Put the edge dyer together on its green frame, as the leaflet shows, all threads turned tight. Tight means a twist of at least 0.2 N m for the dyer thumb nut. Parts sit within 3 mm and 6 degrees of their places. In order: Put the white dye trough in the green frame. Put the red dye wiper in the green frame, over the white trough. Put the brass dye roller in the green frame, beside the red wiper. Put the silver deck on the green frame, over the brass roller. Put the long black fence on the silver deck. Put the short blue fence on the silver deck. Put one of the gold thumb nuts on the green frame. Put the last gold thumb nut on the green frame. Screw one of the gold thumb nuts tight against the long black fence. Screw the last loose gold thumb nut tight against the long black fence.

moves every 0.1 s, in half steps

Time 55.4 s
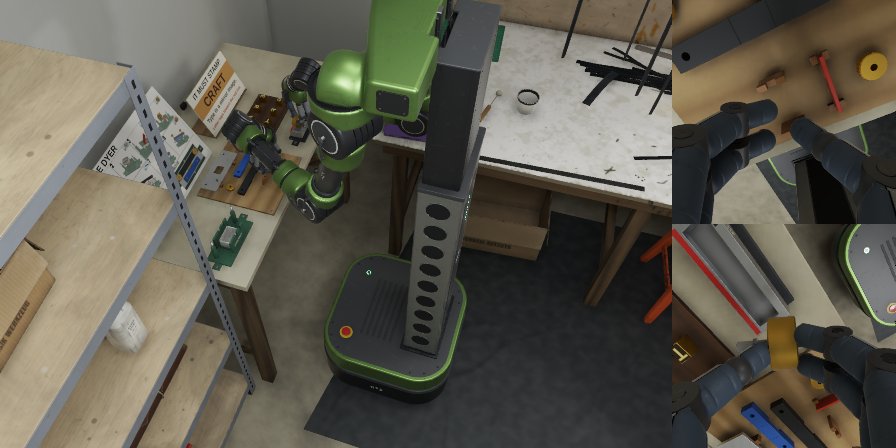C554 R446869626500600500566500425015t500484645i512515646m488515646e540829584 L423877581500600500575500566009t500513645i512487647m488487646e470826505

L540512572503398499500
L531524556502422501500
L521534535504448501500
L511530517
L504520506502488501500
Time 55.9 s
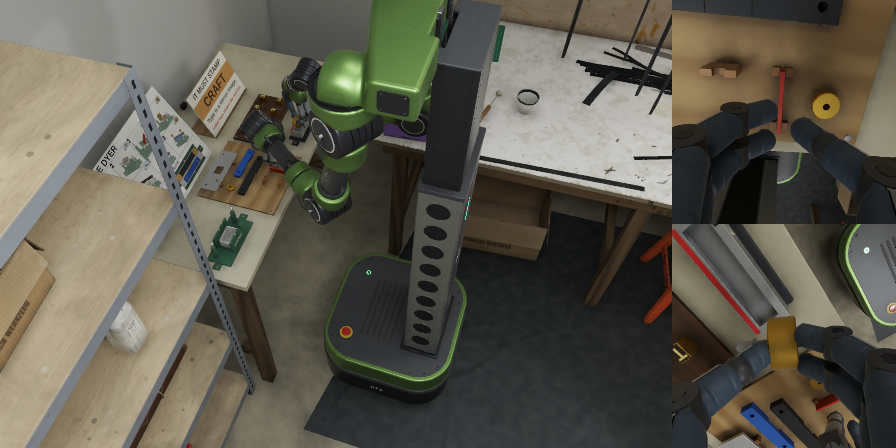C554 R446869626500600500566500425015t500484645i512515646m488515646e540829584 L429882592501600501534499594009t500513645i512487647m488487646e475827504

hold
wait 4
L501498496
hold
hold
hold
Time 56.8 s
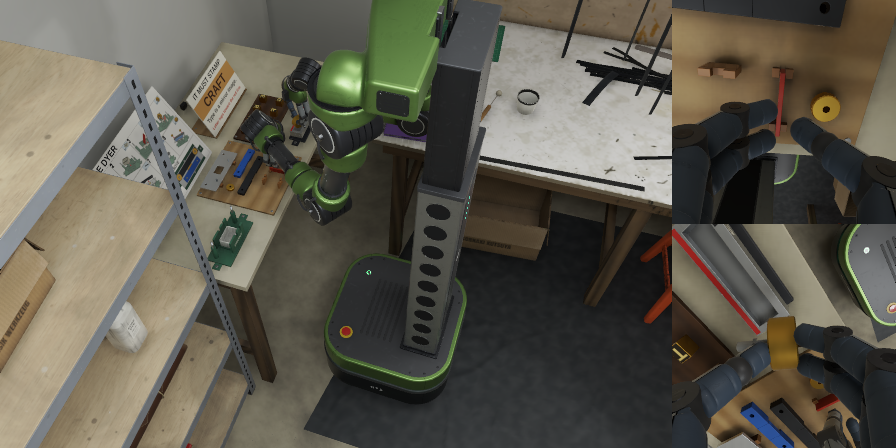C554 R446869626500600500566500425015t500484645i512515646m488515646e540829584 L429883592501600501532499595009t500513645i512487647m488487646e476827504

L504510495
L503524492
L503538492501500503500
L502544494
L503544497
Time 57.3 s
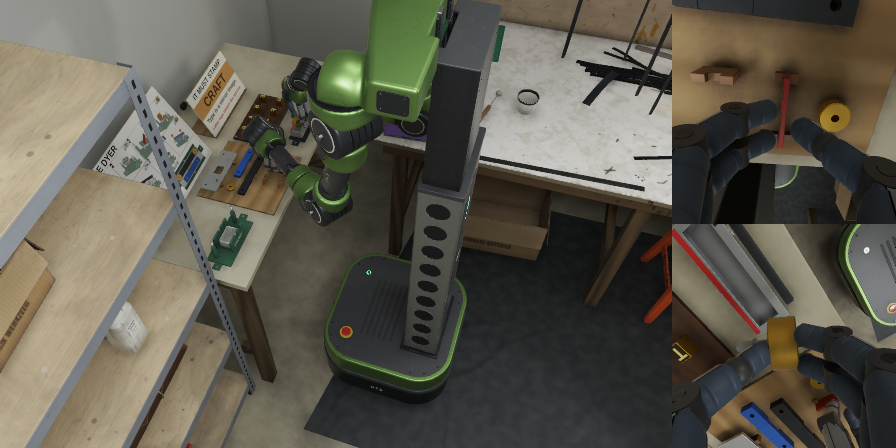C554 R446869626500600500566500425015t500484645i512515646m488515646e540829584 L429887591500600501532499595009t500513645i512487647m488487646e476827503

L503540497500500500500
L503528497
hold
hold
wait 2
Lt500495500i500505500m500505500
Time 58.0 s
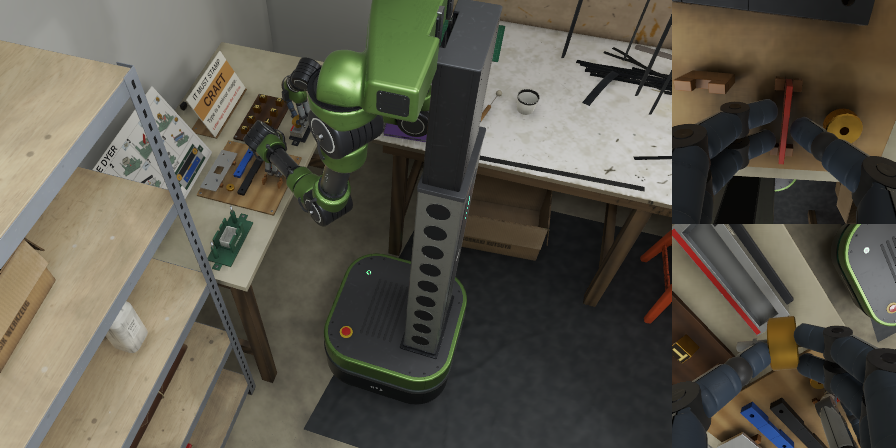C554 R446869626500600500566500425015t500484645i512515646m488515646e540829584 L429893591500600501532499595009t500513645i512487647m488487646e476827504

hold
Li500505500m500505500
Lt500495500i500506500m500505500
L501490498t500497499i500502499m500502499
L499474496t500494497i500505498m500505498
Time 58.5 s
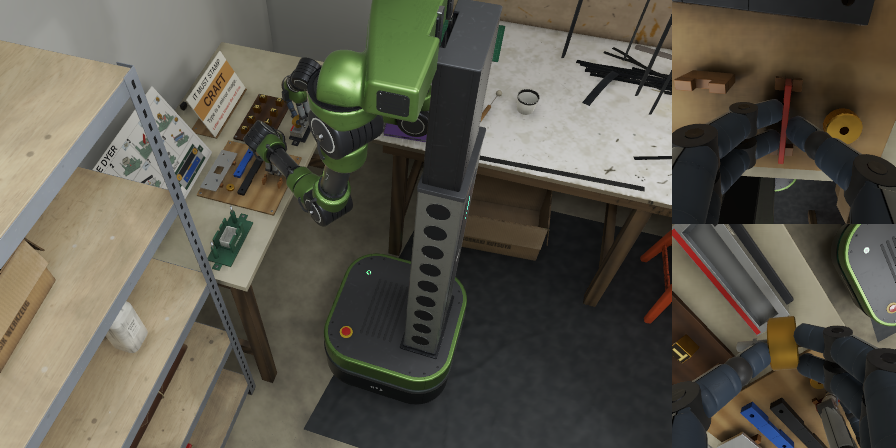C554 R446869626500600500566500425015t500484645i512515646m488515646e540829584 L429892591500600501532499595001t500509646i512491648m488492647e476827504

L489456477t500490495i500508496m500508496
L474444446t500490495i500508496
L461444414t500489495i500509496m500509496
L447448392
L443456380
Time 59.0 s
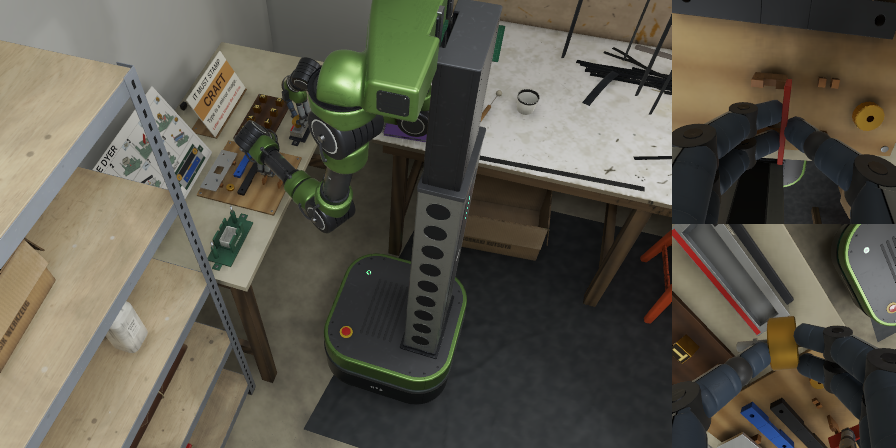C554 R446869626500600500566500425015t500484645i512515646m488515646e540829584 L424883580500600502532498595000t500508645i512492647m488492647e478828498

L440458377
L440460375499500502500
L440460375
L440460375
L440460377
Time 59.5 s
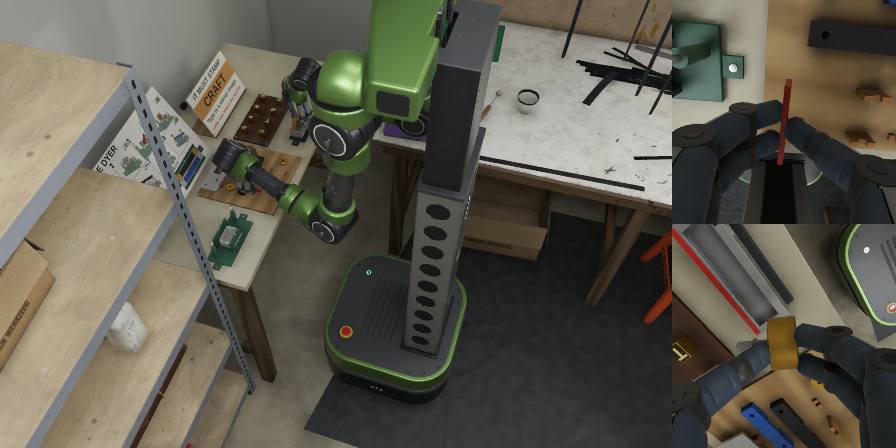C554 R446869626500600500566500425015t500484645i512515646m488515646e540829584 L411874556500600502532498595000t500508645i512492647m488492647e479829491

L440462377
L441466379
L447484392
L460512416
L475536444
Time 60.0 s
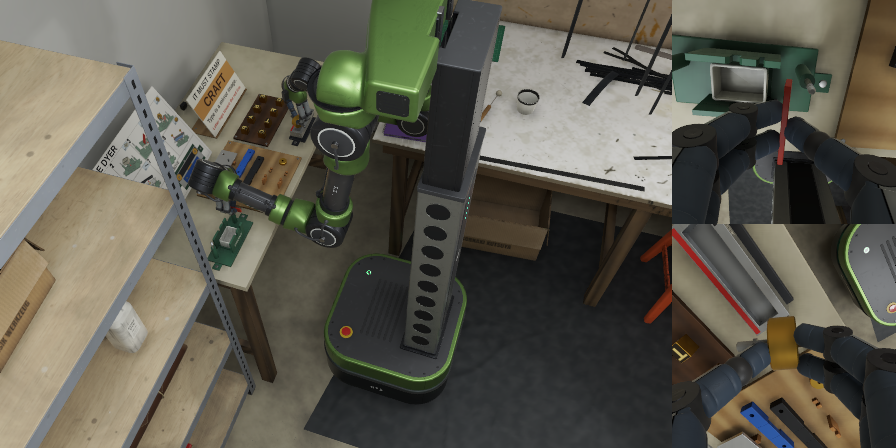C554 R446869626500600500566500425015t500484645i512515646m488515646e540829584 L400869533500600502532498595000t500508645i512492647m488492647e477829488

L487552470
L496546486
hold
L503514499499500502500
hold
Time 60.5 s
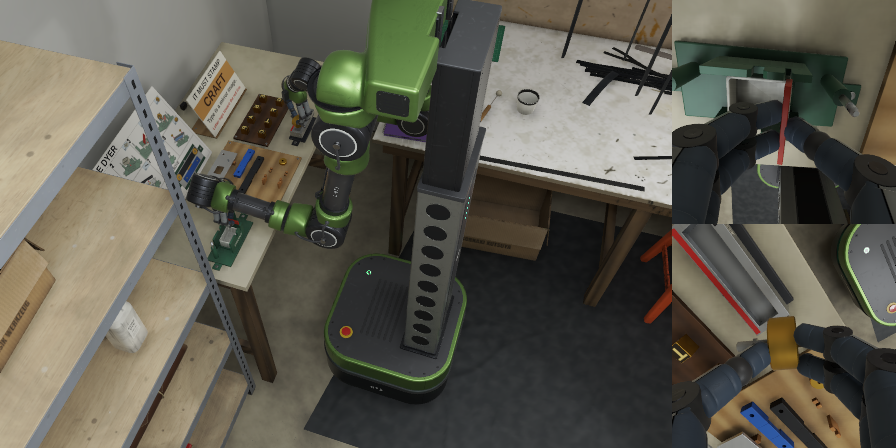C554 R446869626500600500566501425015t500484645i512515646m488515646e540829584 L398877530500600502532499595000t500508645i512492647m488492647e477829488

hold
hold
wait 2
L503506499
L503514499502498501500
L503518499
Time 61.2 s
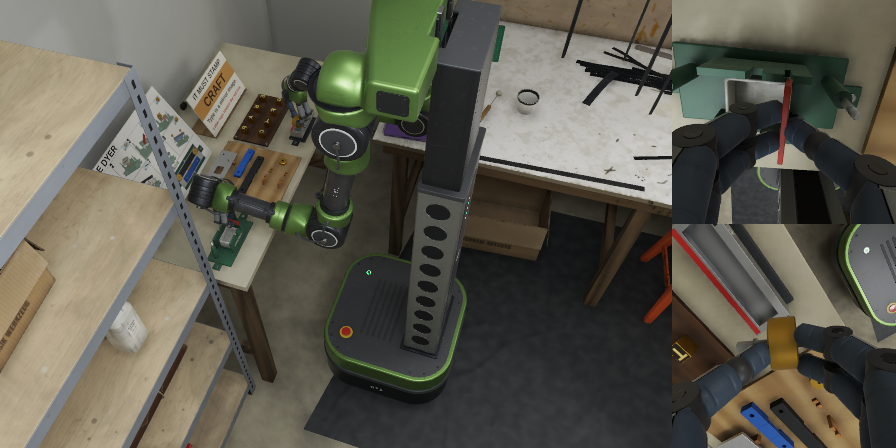C554 R446869626500600500566501425015t500484645i512515646m488515646e540829584 L398878530499600502532499595000t500508645i512492647m488492647e477829488

L503518499
L502518501
L502518501
L502522501
L503522499
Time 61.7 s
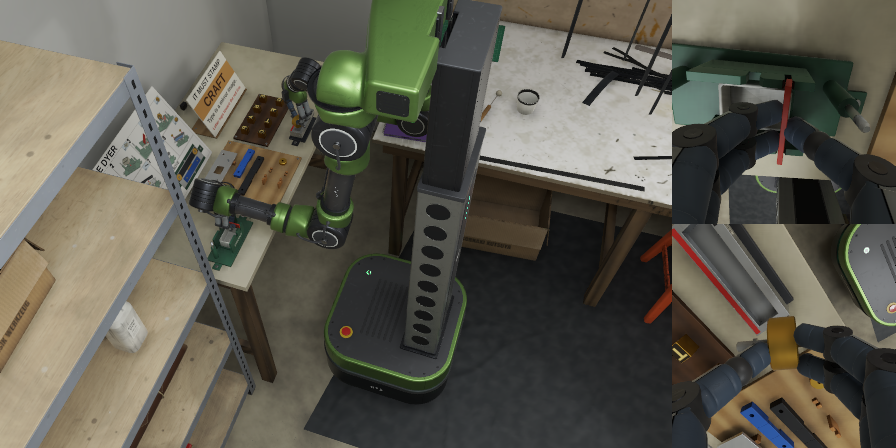C554 R446869626500600500566501425015t500484645i512515646m488515646e540829584 L398881530499600502532498595000t500508645i512492647m488492647e477829488

L503522499
L503518499
L503512499
hold
hold
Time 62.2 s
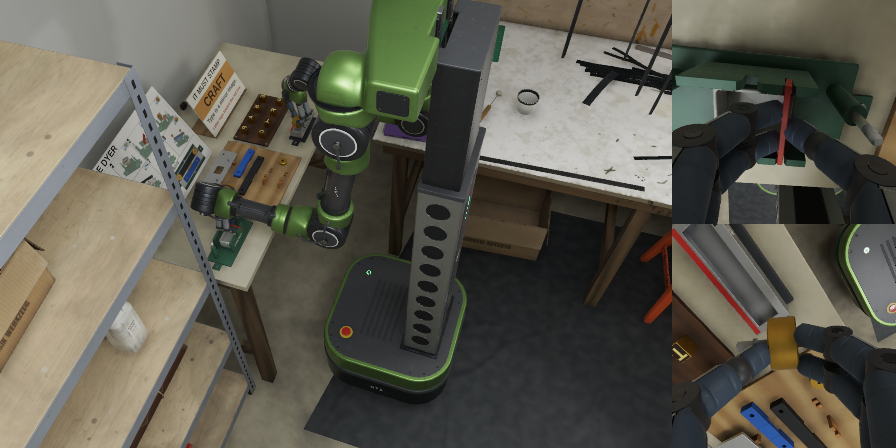C554 R446869626500600500566501425015t500484645i512515646m488515646e540829584 L398885530499600502532498595000t500508645i512492647m488492647e478829488

hold
Lt500493497i500507497m500507497
Lt500497499i500502499m500502499
Lt500501500i500499500m500499500
Lt500502500i500498500m500498500
Lt500503500i500497500m500497500
Lt500504500i500496500m500496500
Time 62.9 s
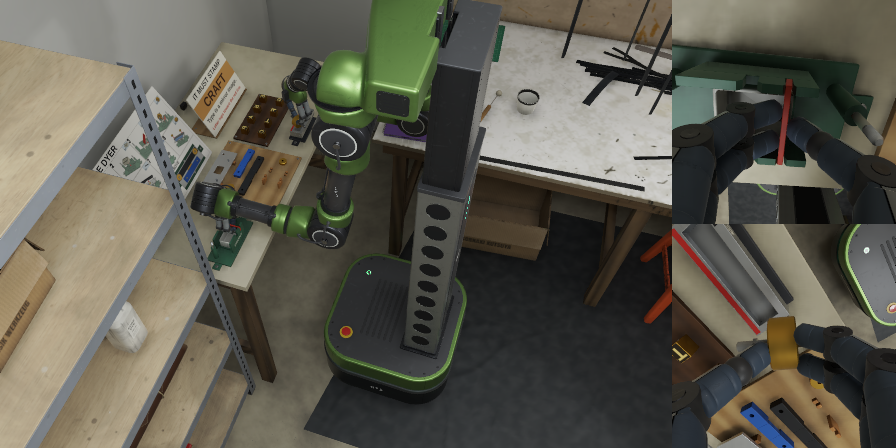C554 R446869626500600500566501425015t500484645i512515646m488515646e540829584 L398885530499600502532498595003t500511645i512490647m488490647e478829488

hold
hold
hold
Lt500501500
L503494499
L503478499
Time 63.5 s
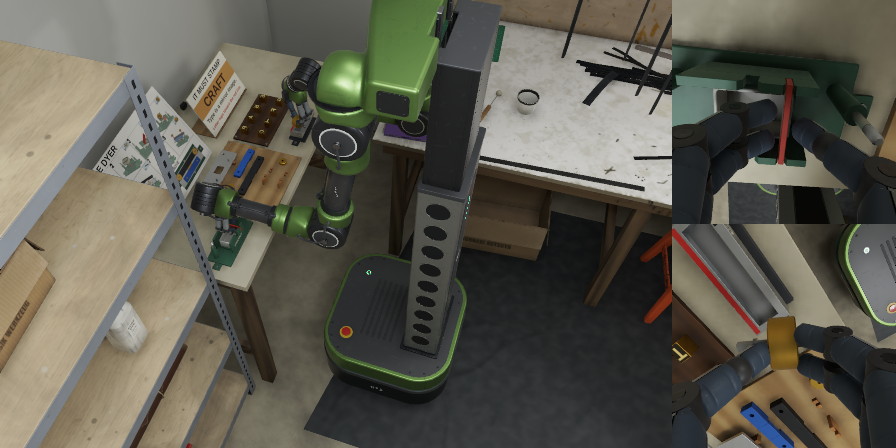C554 R446869626500600500566501425015t500484645i512515646m488515646e540829584 L398884530499600502532498595010t500514645i512487647m488487647e478829488

L503460499
L502448501
L502446501
L502460501
hold
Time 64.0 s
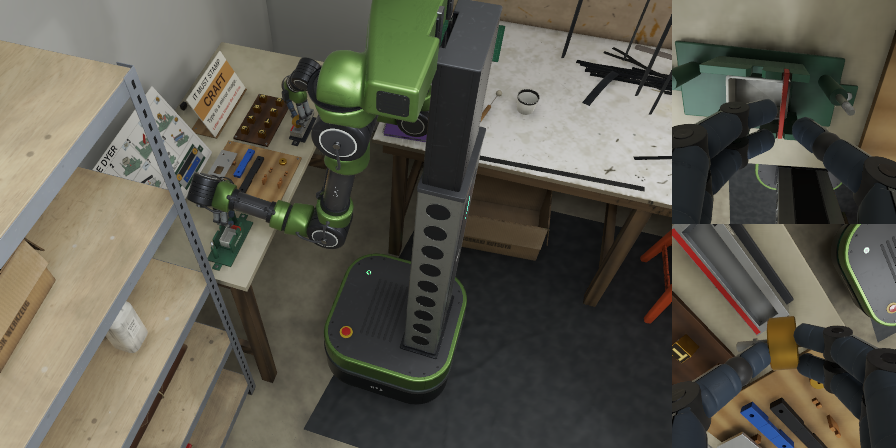C554 R446869626500600500566501425015t500484645i512515646m488515646e540829584 L398876530499600502532498595010t500515645i512487647m488487647e477829488

hold
hold
hold
R494498481500498500500 L521498495t500504500i500496500m500496500
R482498460500494500500 L544496490t500512500i500488500m500488500
R465498424500490500500 L581494482500502500500t500520500i500480500m500480500
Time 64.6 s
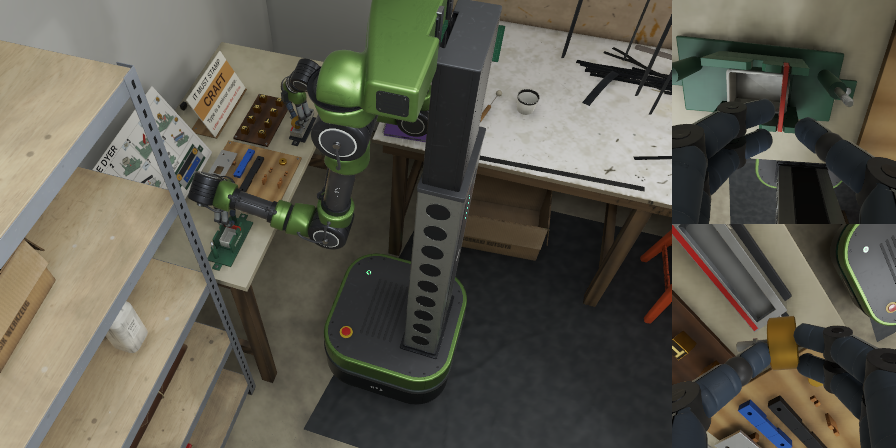C554 R445869624500600500566500425015t500484645i512515646m488515646e540829584 L400874529499600502532498595018t500518646i512483647m488483647e479829487

R452500396500484500500 L610492478t500525500i500474500m500474500
R442500376500482500500 L633490473498502499500t500527500i500472500m500472500
R439500368500480500500 L642488472t500528500i500471500m500471500
R436500365498480499500 L646488471499502497500t500527499i500474499m500471499
R436498363498480499500 L646488471499502497500t500521500i500477499m500480500
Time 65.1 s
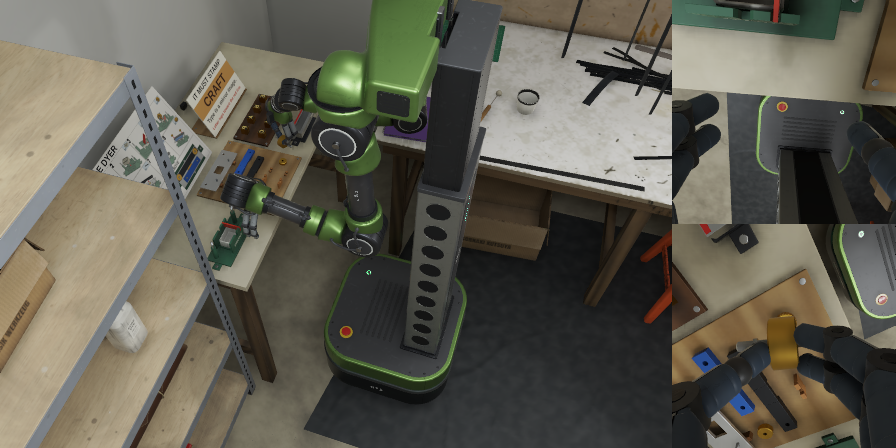C554 R434869601500600501575501433015t500484645i512515646m488515646e533830588 L424872525499600501533499595096t500557646i512444648m488444648e502829480

R434498362497480501500 L646490471t500514499m500486499
R434498362497480501500 L646490471
R436500363497480501500 L644490471499502497500
R436500363498480499500 L639490473t500501500
R436500363500480500500 L617490476
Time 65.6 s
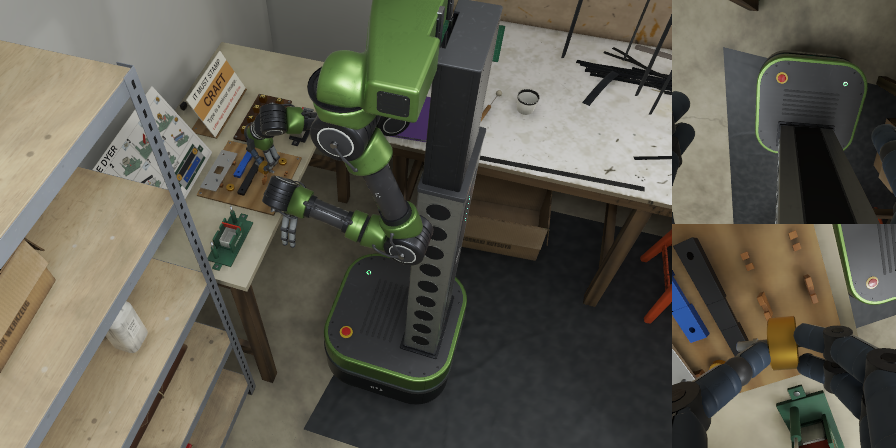C554 R422869577500600500582500443015t500484645i512515646m488515646e518830585 L450870519500600501534499594124t500571645i512429647m488430647e528821468

R436498365499480502500 L591492482
R436498365499480502500 L555496488
R436498365497480501500
R436498365498480499500 L511502500500500500500
R438498365498480499500
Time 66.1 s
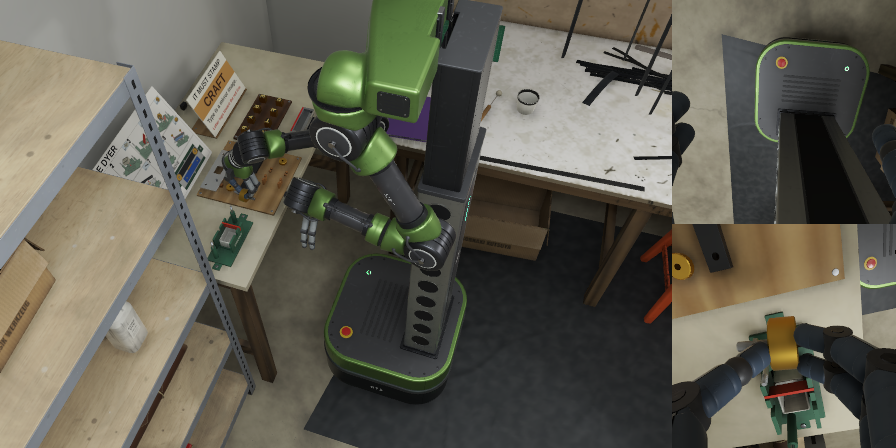C554 R407869547500600500590500456015t500484645i512515646m488515646e501826575 L464869516500600500534500594124t500571645i512429647m488430647e537815461

R439500368499480502500
R445504379499482502500
R460518409499486502500
R475530444
R490528475
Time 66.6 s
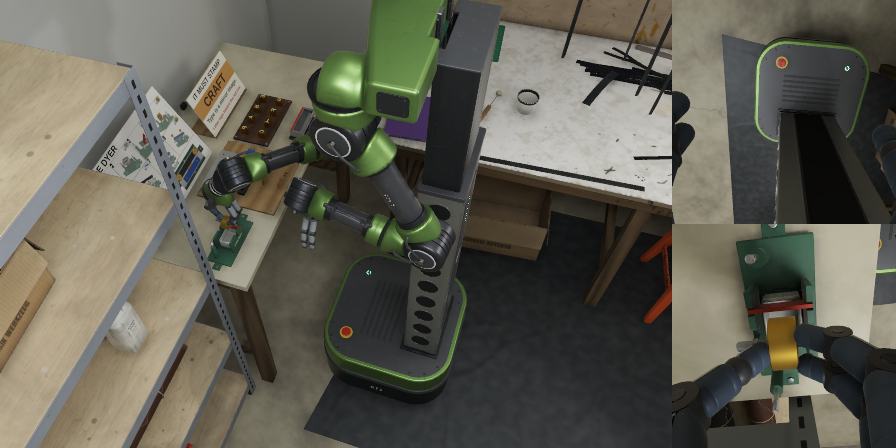C554 R396872525500600501594500467015t500484645i512515646m488515646e488818564 L464869516500600500534500594124t500571645i512429647m488430647e537814461

R498516493497498501500
hold
hold
hold
hold
R502500501
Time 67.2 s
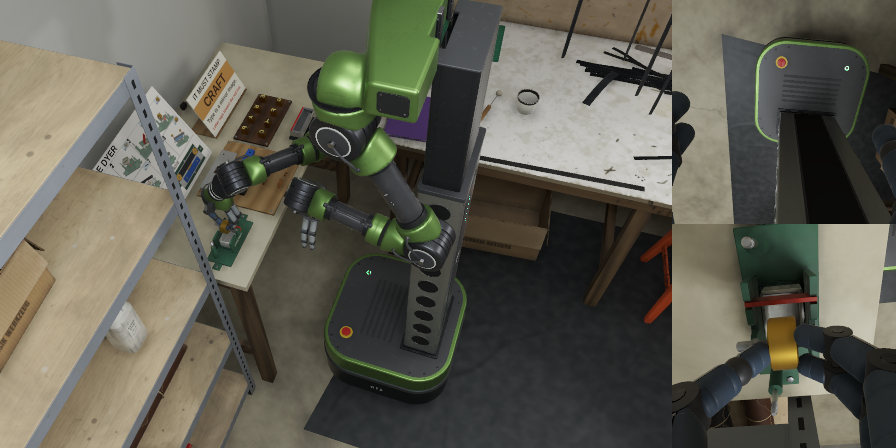C554 R396874524500600500595500468015t500484645i512515646m488515646e488818563 L464869516500600500534500594124t500571645i512429647m488430647e537814461

L504502501
L505502504
hold
hold
hold
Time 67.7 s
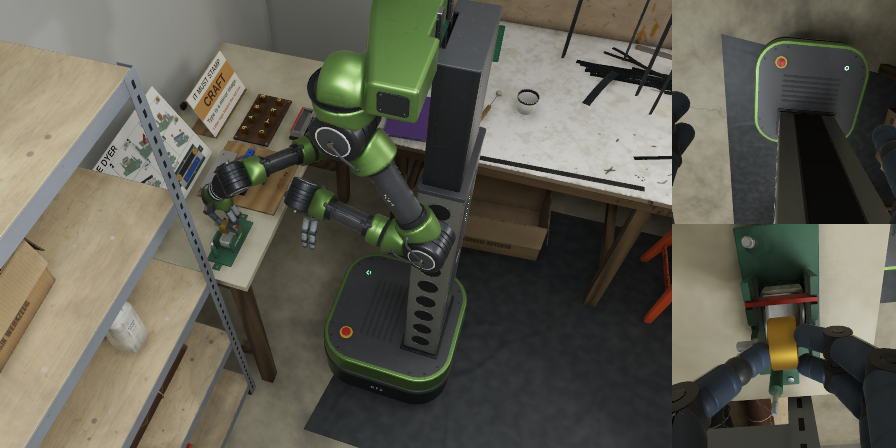C554 R396874524500600500595500468015t500484645i512515646m488515646e488818563 L464869517500600500534500594124t500571645i512429647m488430647e537814460

R504506501502502507500
R506514502502502513500
R508520503502502518500
R508522503502502520500
R506520502501502515500
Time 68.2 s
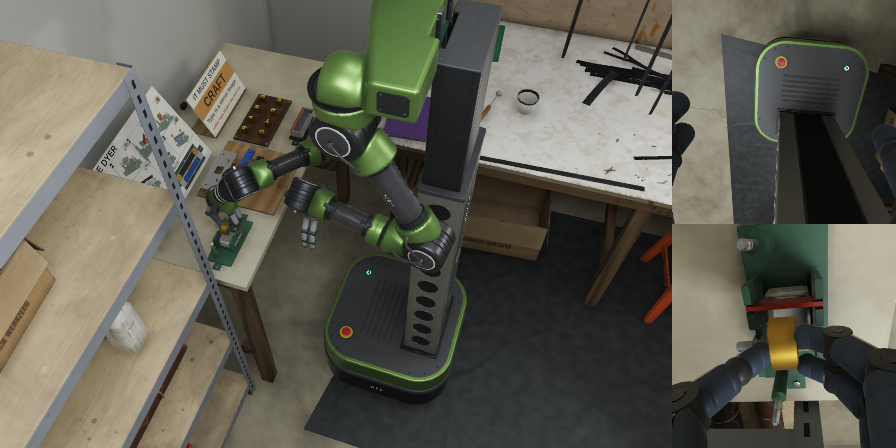C554 R396877524491600501594509466015t500484645i512515646m488515646e491820564 L464869517500600500534500594124t500571645i512429647m488430647e537814460

R504518501
R504514501
hold
R504504499
R507502498
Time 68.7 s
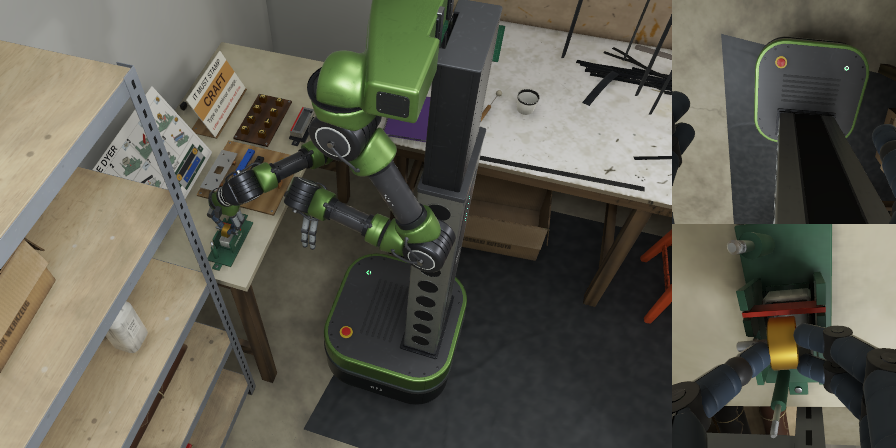C554 R396880525488599501593511466015t500484645i512515646m488515646e493820565 L464869517500600500534500594124t500571645i512429647m488430647e537814460

R504502499499500496500
R503504499497500490500
R499504502496500488500
R497506501496500488500
R499510502497500490500
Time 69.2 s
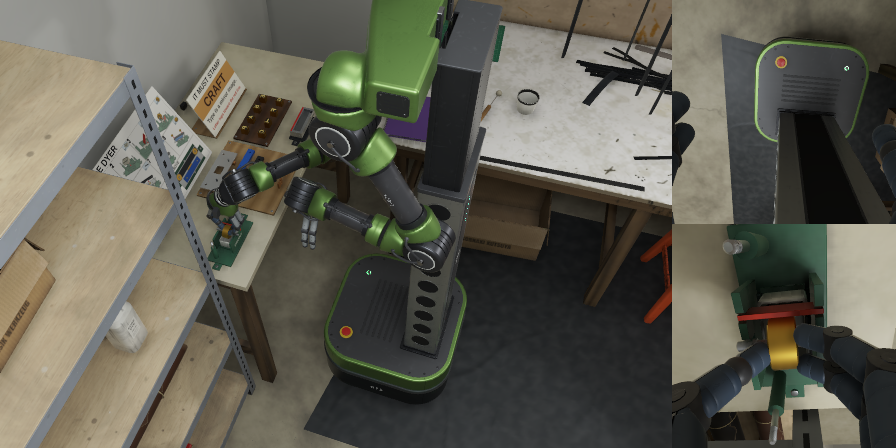C554 R396881525495600499594505466015t500484645i512515646m488515646e491819564 L464869517500600500534500594124t500571645i512429647m488430647e537814460

R499510502
R501510503
R502508501
hold
hold
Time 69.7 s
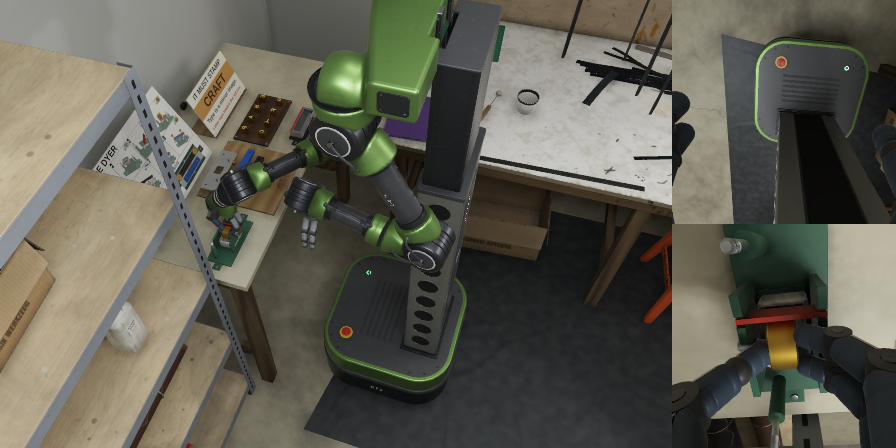C554 R396883525496600499594503466015t500483645i512515646m488515646e489819564 L464869517500600500534500594124t500571645i512429647m488430647e537814460

hold
Rt500510497i500490496m500491497
Rt500503499i500496499m500497499
Rt500499500i500501500m500501500
Rt500498500i500502500m500502500
Rt500498500i500503500m500503500
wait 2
R504502501t500499500i500503501
Rm500503501
R504500501t500498500i500504501
R504496501m500504501
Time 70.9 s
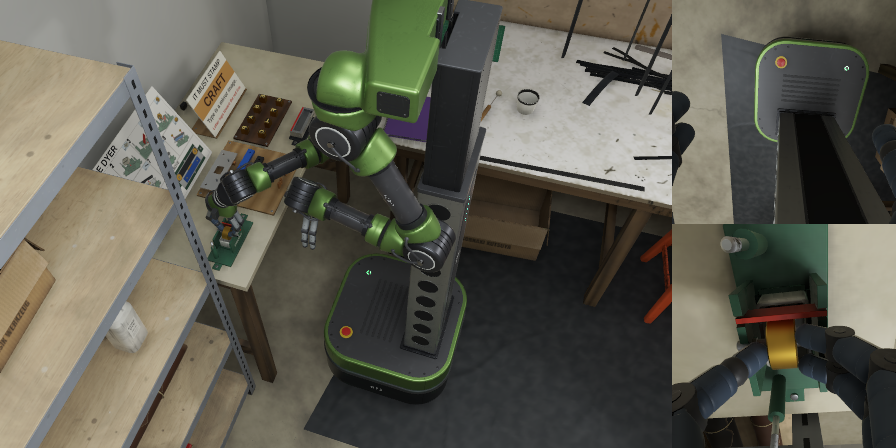C554 R396883525496600499594503466019t500481645i512516645m488517646e489819564 L464869517500600500534500594124t500571645i512429647m488430647e537814460

R504480501i500505501
R504462501
R502448501m500502500
R502444501i500500501m500499500
R502458501i500499500m500499500
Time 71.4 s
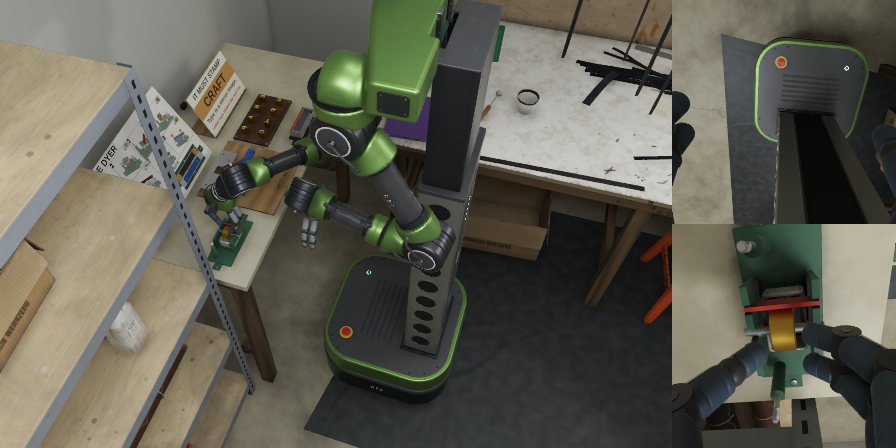C554 R396875525496600499594503466024t500479645i512521647m488520646e490819564 L464869517500600500534500594124t500571645i512429647m488430647e537814460

Ri500499500
hold
Rm500501500
hold
hold
R501482503t500491500i500509500m500509500
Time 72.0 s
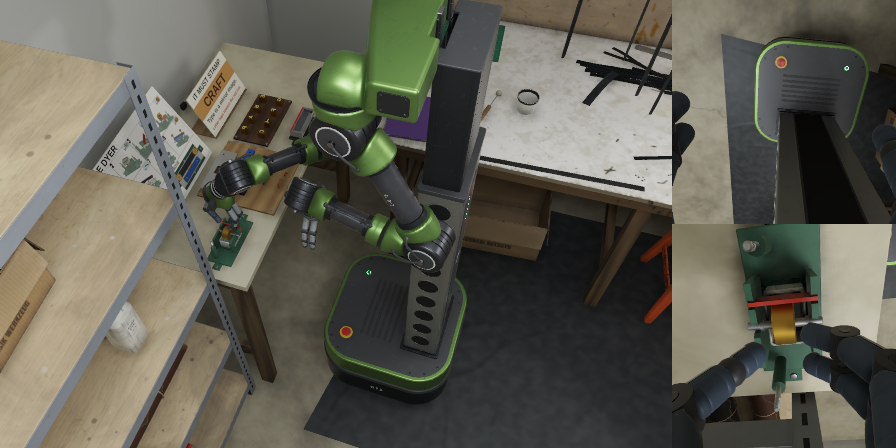C554 R396873525496600499594503466024t500479645i512520646m488520646e489819564 L464869517500600500534500594124t500571645i512429647m488430647e537814460

R500468513t500483500i500517500m500517500
R493468544t500480500i500521500m500520500
R484484581501500498500i500515500
R477504613t500492500
R473518629
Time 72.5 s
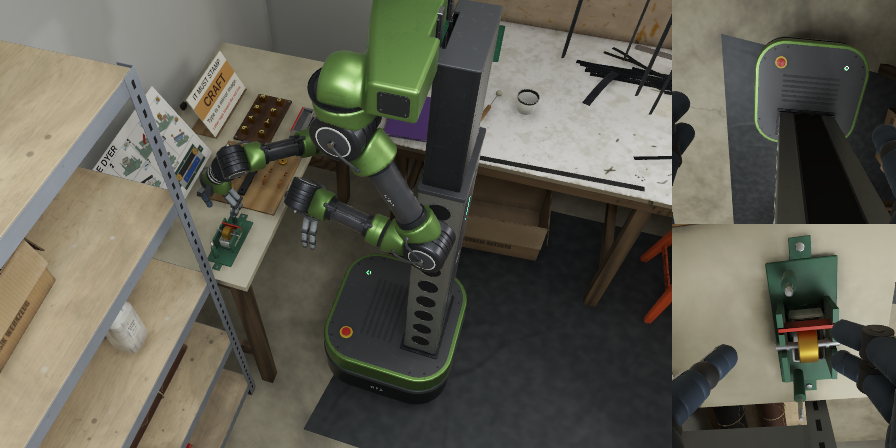C554 R393869537497600499594502466065t500458645i512541647m488540646e490820568 L464869517500600500534500594124t500571645i512429647m488430647e537814460

R472526632501498498500
R471530634
R471530634501498498500
R471530634
R471528634501500498500
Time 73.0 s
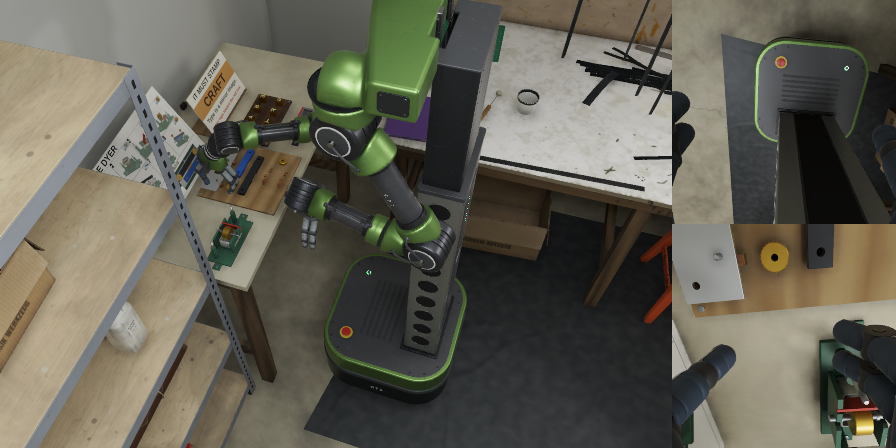C554 R387875564499600499594501467066t500458645i512541647m488541646e490822578 L464869517500600500534500594124t500571645i512429647m488430647e537814460

R471530634
R472528632503500499500
R474528627
R478526603
R486524576
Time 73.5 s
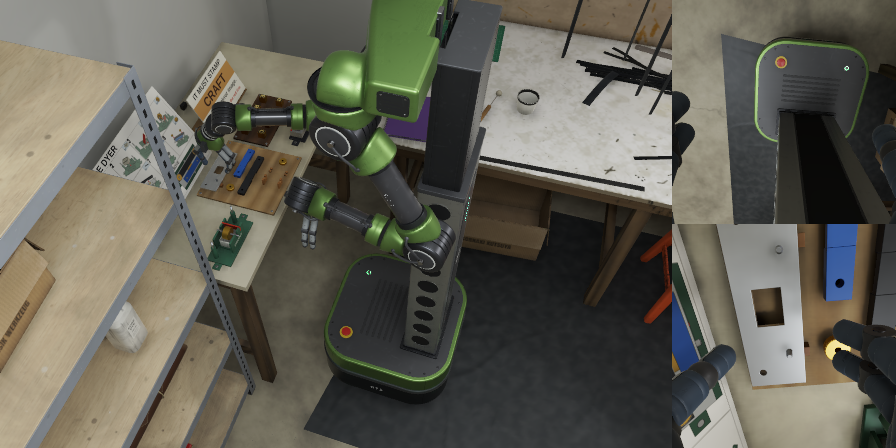C554 R381881588500600500594500467066t500458645i512541647m488541646e486821585 L464869517500600500534500594124t500571645i512429647m488430647e537814460

R493516544
hold
hold
hold
R502500501501500498500
hold
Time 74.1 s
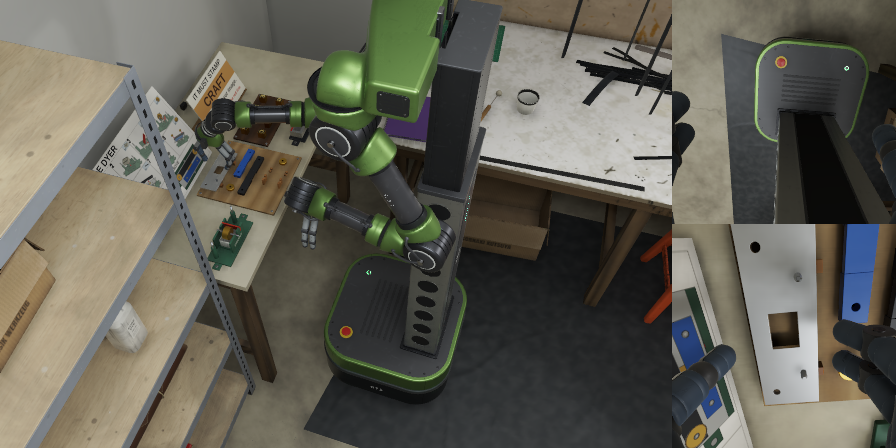C554 R381882592500600500594500467066t500458645i512541647m488541646e485820587 L465869517500600500534500594124t500571645i512429647m488430647e537814460

hold
hold
R504512499
R503524497
R503538497499498502500
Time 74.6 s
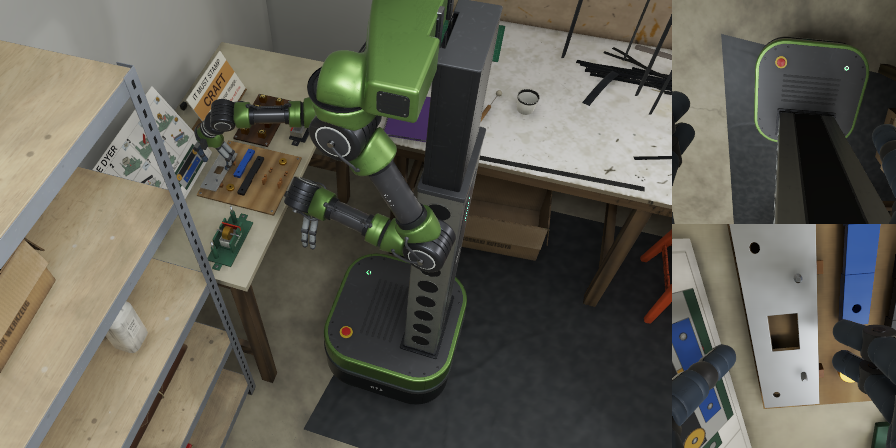C554 R381884592501600500594499467066t500458645i512541647m488541646e484820587 L464869517500600500534500594124t500571645i512429647m488430647e537814460

R503542499
R504544499
R504538499
R503526499
hold
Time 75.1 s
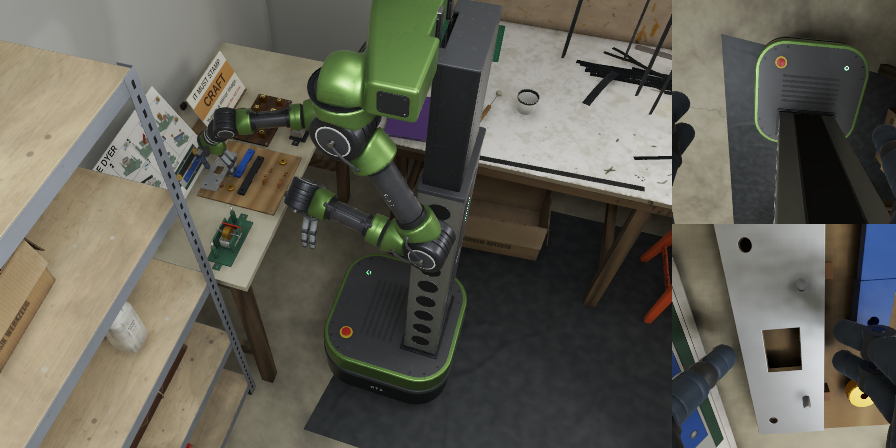C554 R381891592500600500595500468066t500458645i512541647m488541646e484820587 L464869517500600500534500594124t500571645i512429647m488430647e537814460

hold
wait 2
Rt500504500i500496500m500496500
Rt500507500i500494500m500494500
Rt500507500
Rt500503500i500497500m500497500
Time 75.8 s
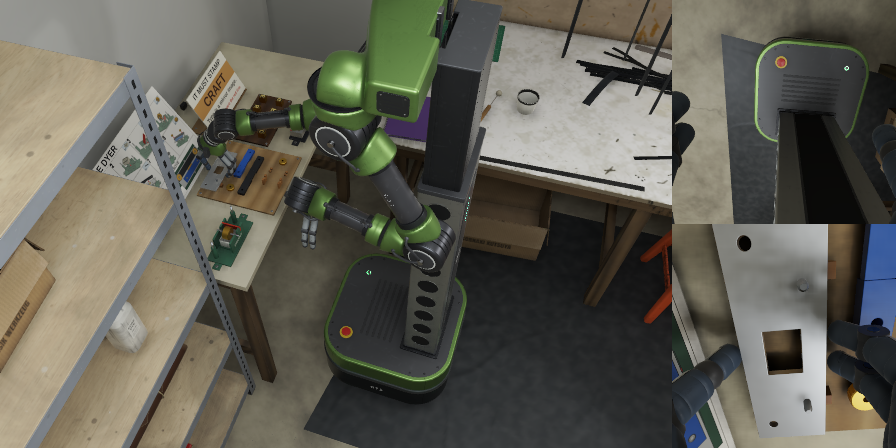C554 R381892592500600500595500468057t500463646i512537647m488537646e484819587 L464869517500600500534500594124t500571645i512429647m488430647e537814460

Rt500499500i500495500m500495500
Rt500507499
Rt500518496i500488498m500488498
Rt500528492i500482496m500482496
R502498501t500528491i500479495m500480495
R503482499t500527492i500478495m500478495
R504462495t500525493i500479495m500479495
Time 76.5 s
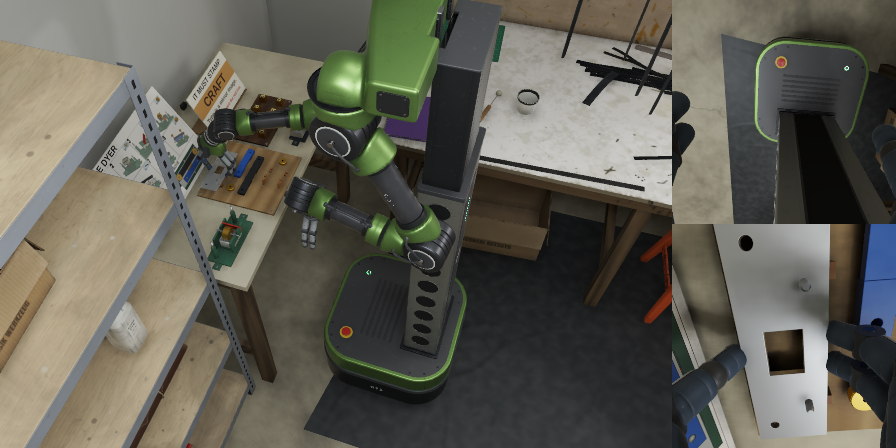C554 R381892592500600500595500468052t500466645i512535647m488535646e484819587 L464869517500600500534500594124t500571645i512429647m488430647e537814460

R510440472t500524493
R516428442t500524494m500480496
R525434407t500523494i500480496
R528446385m500481496
R533460372
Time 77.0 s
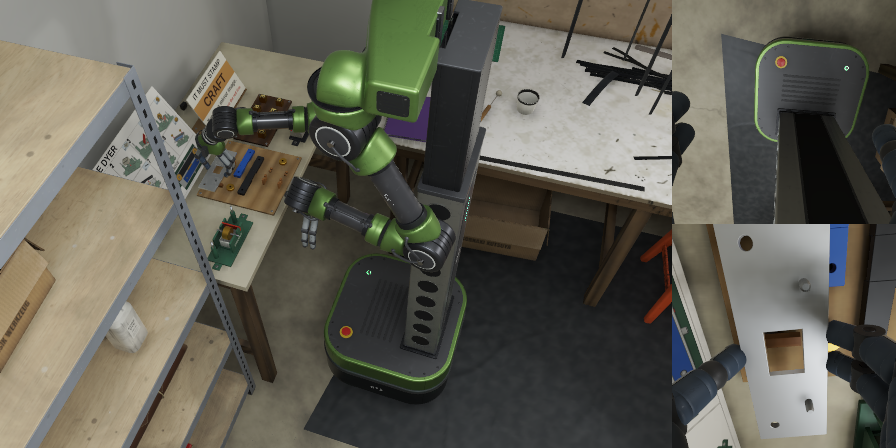C554 R383880580500600500595500468052t500466645i512535647m488535647e488821583 L465869517500600500534500594124t500571645i512429647m488430647e537814460

R534466368
R533466365
R533466365
R533466365
R535468366
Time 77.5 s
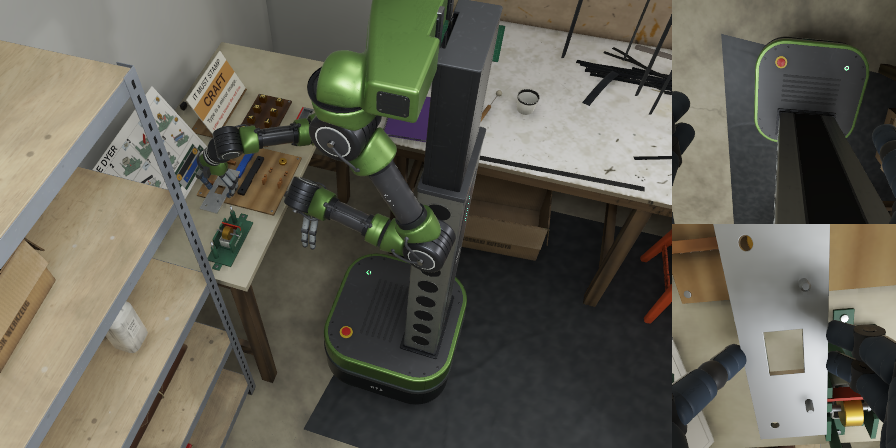C554 R389873554500600500595500468052t500466645i512535647m488535647e489821575 L464869517500600500534500594124t500571645i512429647m488430647e537814460

R535468366
R534472370
R529486383
R526504403
R518526436
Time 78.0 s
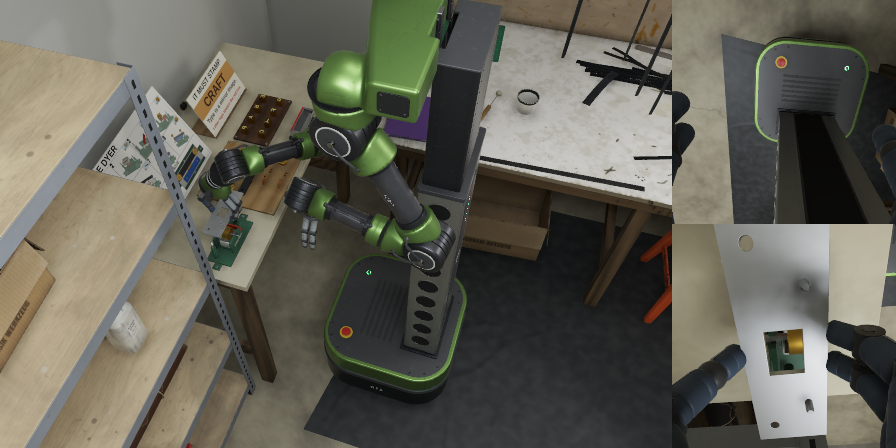C554 R394869531500600500595500468052t500466645i512535647m488535647e488819565 L464869517500600500534500594124t500571645i512429647m488430647e537814460

R512536466t500522495i500481496
R507532487
hold
hold
hold
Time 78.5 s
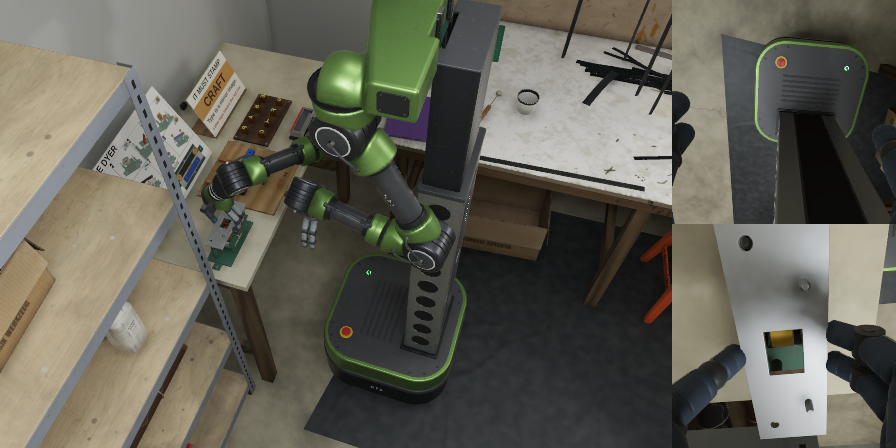C554 R396874524500600500595500468052t500466645i512535647m488535647e488818563 L464869517500600500534500594124t500571645i512429647m488430647e537814460

hold
hold
hold
R503500503
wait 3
R502502501499500497500
R499504502
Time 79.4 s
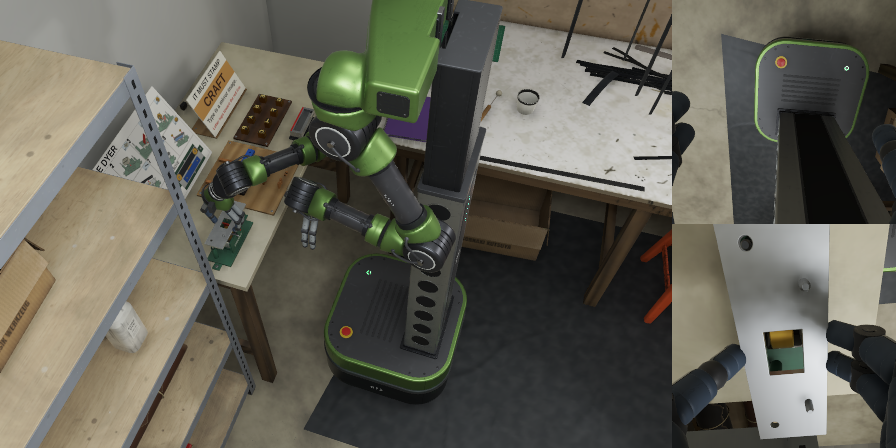C554 R396874524500600500595499468052t500466645i512535647m488535647e488818564 L464869517500600500534500594124t500571645i512429647m488430647e537814460

R499504502499500496500
R499504502
R500504500
R502506501
hold
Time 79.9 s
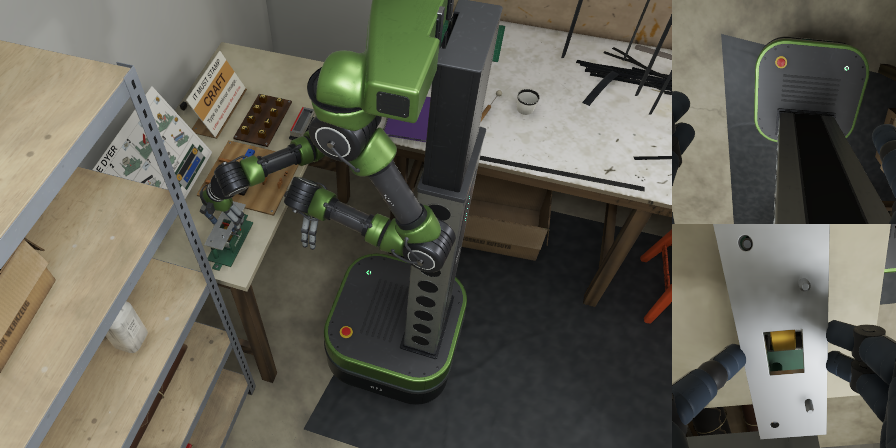C554 R396876525502600500595498468052t500466645i512535647m488535647e487817563 L464869517500600500534500594124t500571645i512429647m488430647e537814460

R504506501
hold
hold
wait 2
R503504499
R503508499
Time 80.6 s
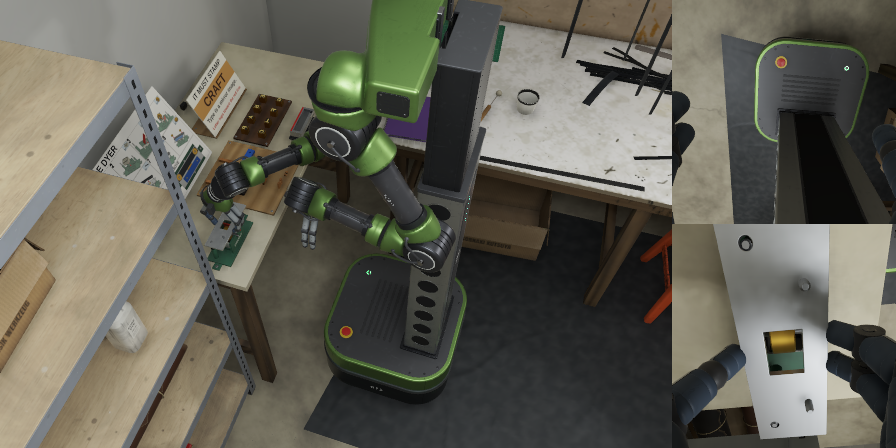C554 R396876525502600499595498468052t500466645i512535647m488535647e487817563 L464869517500600500534500594124t500571645i512429647m488430647e537814460

R503512499
R503512499
R502512501
R502510501
R502508501
